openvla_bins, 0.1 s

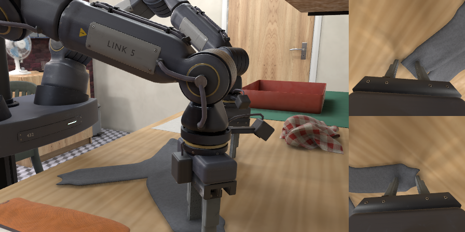R 41 161 489, -2 96 28, 31 27 -91, 46. L 118 91 800, -6 98 21, -99 -2 -16, 46. Base. Camera 281, 0 -97 -22

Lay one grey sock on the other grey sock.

127 128 130 127 128 128 83 126 128 128 128 128 129 30 128 128 128
